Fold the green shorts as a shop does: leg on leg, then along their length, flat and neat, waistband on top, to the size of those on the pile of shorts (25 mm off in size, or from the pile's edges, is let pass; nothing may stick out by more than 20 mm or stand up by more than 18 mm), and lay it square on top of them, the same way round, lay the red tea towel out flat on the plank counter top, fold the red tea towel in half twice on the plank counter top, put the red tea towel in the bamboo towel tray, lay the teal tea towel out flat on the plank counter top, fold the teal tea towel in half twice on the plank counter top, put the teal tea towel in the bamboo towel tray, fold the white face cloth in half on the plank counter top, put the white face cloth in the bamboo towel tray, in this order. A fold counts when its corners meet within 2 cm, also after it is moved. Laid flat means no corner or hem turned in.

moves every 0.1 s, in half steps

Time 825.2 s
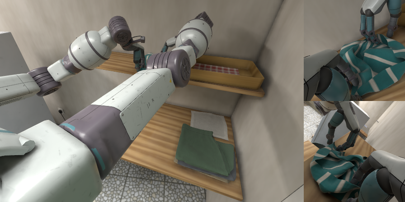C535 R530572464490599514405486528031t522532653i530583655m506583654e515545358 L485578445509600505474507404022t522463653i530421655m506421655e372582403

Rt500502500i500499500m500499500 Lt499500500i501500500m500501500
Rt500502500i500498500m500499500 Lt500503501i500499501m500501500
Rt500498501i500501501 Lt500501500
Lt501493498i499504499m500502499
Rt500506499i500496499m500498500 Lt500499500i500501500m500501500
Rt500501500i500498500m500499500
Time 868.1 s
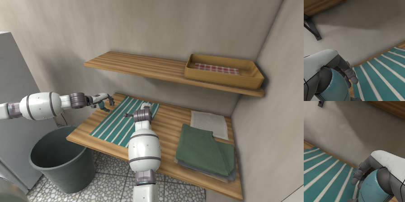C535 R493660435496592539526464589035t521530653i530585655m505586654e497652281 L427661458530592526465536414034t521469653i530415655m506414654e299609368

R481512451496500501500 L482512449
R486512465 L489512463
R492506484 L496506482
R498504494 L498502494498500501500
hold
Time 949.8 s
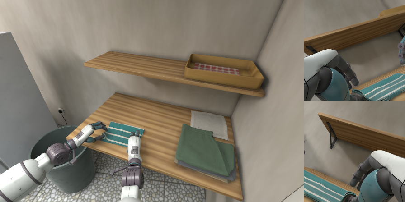C535 R478669391493558581512420558025t521535653i530580654m506580655e481662218 L430670403558557558472581448025t521465653i530419654m506419654e316664273

R495498493t500498501i500502501m500502500 L497498492t500502500i500499500m500498500
R495498485498500501500i500502501m500502500 L495498487498500501500t500502500i500498500m500498500
R493498481t500498500i500502500m500502500 L493498481
R492496475496500501500t500498500i500502500m500503500 L494496477496500501500t501502500i500498500m500498500
R491494474494500502500t500500499i500500499m501500500 L491494474494500502500
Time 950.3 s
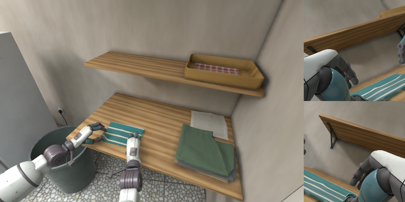C535 R477668387493559580512421560031t521532653i530583655m505584655e480662215 L428669399558559557472580447030t521467653i530416654m506417654e315665269

R490490472494500502500t500498500i500502500m500502500 L491492474492500503500t500502500i500498500m500498500
R490492472492500503500 L492492475492500503500
R492488477487500505500 L495488480487500505500t500501500
R495480485481500507500 L495482487481500507500
R497478491479500507500 L497476492479500507500
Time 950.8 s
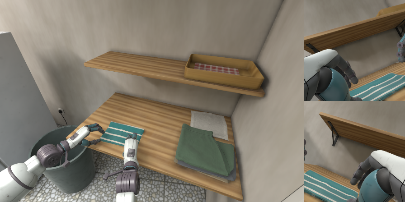C535 R474665381491567574515427567034t521531653i530585655m506585655e481661210 L426667394556566550469573439034t521469653i530415654m506415654e315665264

R498476494479500507500 L499476496479500507500
R499478496483500506500 L500476500483500506500
R500482500489500504500 L500482500489500504500
R500492500 L500490500
R500496500498500501500
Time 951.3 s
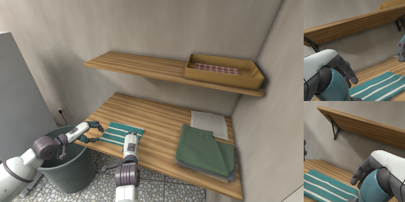C535 R474661379488575565518437576034t521531653i530585655m506585655e486660212 L426662393553574541466563430034t521469653i530415654m506415654e318665267

hold
hold
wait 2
L500502500
L501502502
hold
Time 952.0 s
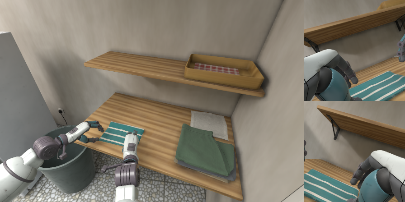C535 R474661379488575565518437576034t521531653i530585655m506585655e486660212 L426662393553574541466563430034t521469653i530415654m506415654e318665267

hold
hold
R498498507495498498500 L504500505498500505500
R499498515492498496500 L508500510497500510500
R500498525489498493500 L513498519494502515500
R498504530484496491500 L517502524493504517500
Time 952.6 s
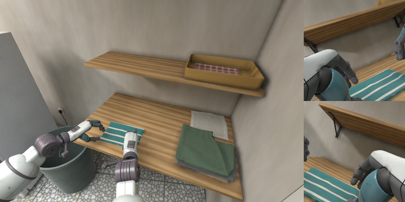C535 R474661382489578561516441579034t521531653i530585655m506585655e489659217 L428663395548578539462559429034t521469653i530415654m506415654e320665271

R498502537482496489500 L521502529493504522500
R499504540477496489500e539478569 L523506530491504524500
R502508542476496487500 L523504535491504524500
R506506542476494487500 L521506535491506524500
R505514540477494489500 L518510534490506527500
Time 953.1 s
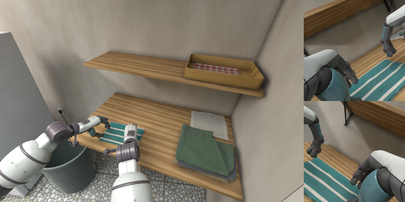C535 R474663391496589545507456589034t521531653i530585655m506586655e497653235 L433664403533589532448545428034t521469653i530415654m506415654e326662287

R507512540479496488500 L516514533491504524500
R506518536484496491500 L515518531493502517500
R508520529 L511522526497502510500
R508520523497500499500 L507520519
R505518515 L505516513
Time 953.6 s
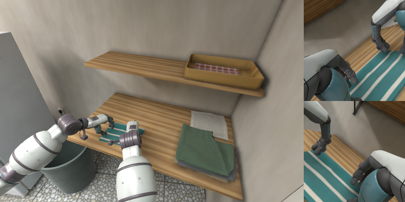C535 R477668400501594534502466594034t521531653i530585655m506586655e499650247 L436670410521594527440534427034t521469653i530415654m506415654e331659298

R503508509 L503508508
hold
hold
hold
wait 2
R500502500 L500504500
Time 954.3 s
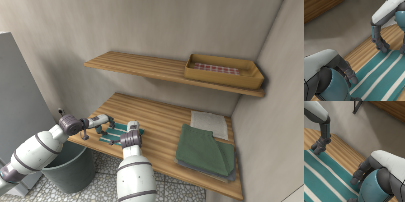C535 R477669401501594534502466594034t521531653i530585655m506586655e499650248 L436671411521594527441534427034t521469653i530415654m506415654e331659299

R500504500 L500506500
R500508500 L500508500
R500510500 L500510500
R500512500 L500512500
R500512500 L500512500
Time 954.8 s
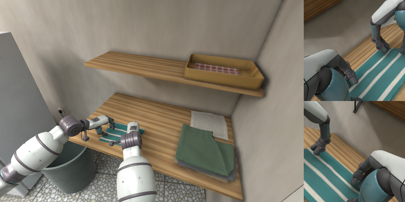C535 R477671401501594534502466594034t521531653i530585655m506586655e498650247 L436673411521594527441534427034t521469653i530415654m506415654e331659298

R500510500 L500508500
R500508500 L500508500
R498508501t501499500 L501508502
Lt500502500
hold
R501506502 Lt500503500
Rt501497500 Lt501503501
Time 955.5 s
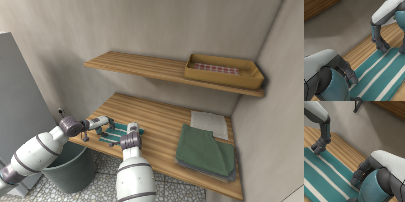C535 R477672400501594534502466594033t521532653i530585655m506586655e498650247 L436673410521594527440534427033t521468653i530415654m506415654e331659298

R497506497 L497506499
R494506489 L495506493t501504501
R490506482 L491506486
R487504475t501495502 L488506479
R484504467 L487506475t500507501
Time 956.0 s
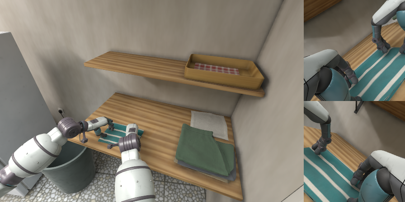C535 R475672397501594534502466594032t521533652i530585655m506586655e497651244 L434674408521594527441534427031t522466653i530415654m506415654e329660296

R484504465t502494502 L486506471
R481506464 L484506472t500508502
R481506464t501493501 L483506470t500508502
R483506463 L483506470t500509502
R483506463t501493501 L485506469
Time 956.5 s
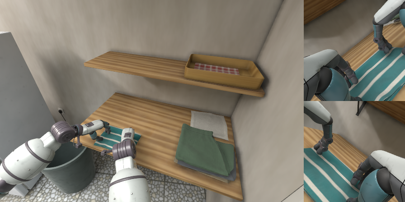C535 R471672388501594534502466594033t522532653i530585655m506586655e496654236 L430673401521594527441535427033t521468653i530415654m506415654e324661290

R483506463t501493501 L485508469
R481506464 L486508471t501509501
R484506465t500493501 L486508473
R486508471 L488508477
R488508479t500493500 L489508481
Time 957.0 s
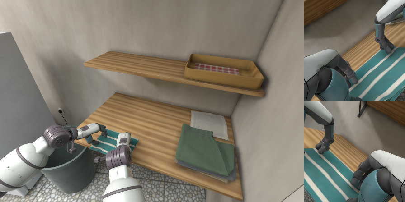C535 R467672380501594534502466594034t522531653i530585655m506586655e495655229 L427673394521594527441534427034t521469654i530415654m506415654e320662284

R490508484 L493510486
R495506491 L495510493
R499506496t500493501 Lt500509500
hold
hold
Lt500509501
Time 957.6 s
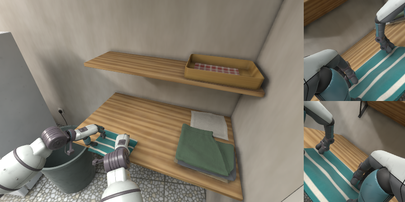C535 R465672378501594534502466594035t522530653i530585655m506586655e494656227 L425673392521594527441534427035t522470652i530415654m506415654e319663282

hold
L501508497
L501508496t500508502
Rt500495502 L498508494
L497508492
hold
Rt499495501 L501508496
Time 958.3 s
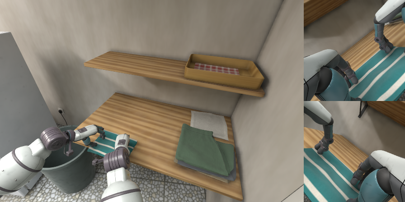C535 R465672377501594534502466594035t522530654i530585655m506586655e494656227 L425673391521594527441534427034t521469653i530415654m506415654e318663281

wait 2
Rt499495500
hold
R500506500t499494500i500501500 L499508498t501509501i500499500m500499500
R500496500502500499500t499493500m500501500 L499498498t501510501
R499486498504500501500i500501500 L499488498501500497500t501511501i500498500m500498500
R499478496507500502500t500493500i500503500m500503500 L499478498504500494500t500510501i500498500m500497500
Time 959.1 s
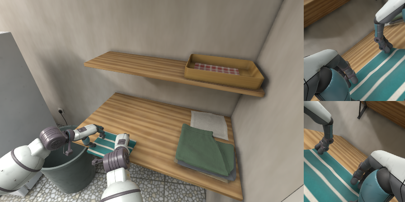C535 R465670377501593536502464593042t520524653i530586655m505586655e494656226 L425671391522594528441535427045t522478654i530413654m506413654e318663281

R500476494511500502500t501500500 L497476497507500489500t500505500i500498500
R499482485519502506500i500503500m500503500 L492482490511498482500t500498499i500497500m500497500
R498492477525504510500i500502500m500502500 L486492484512496475500t500495499
R497496467528504514500t500500499i500503500m500503500 L483498474513496470500i500497500m500497500
R498498463531504515500t500501500i500501500m500501500 L479498471513496470500t499499500i500497500m500497500
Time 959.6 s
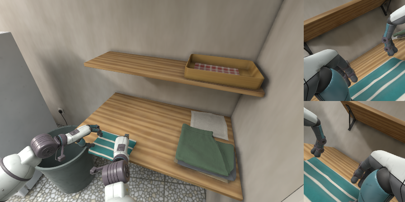C535 R465666374496586551507450586045t521525653i530590655m505590655e490658215 L423668388536586536450550430047t522477653i530409654m505409654e313664271

R496502459531504515500t500498500i500503500m500503500 L478502467513496470500m500497500
R495504460530506513500i500501500m500502500 L479504465515496469500
R493506460529504509500t500496500i500504500m500504500 L481506464518496473500t500502500i500497500m500498500
R489510462528502503500t500499500i500501500m500501500 L486510465519498476500t500501500i500499500m500499500
R489518462530502496500t500496500i500504500m500503500 L488518464526498483500t500504500i500497500m500497500
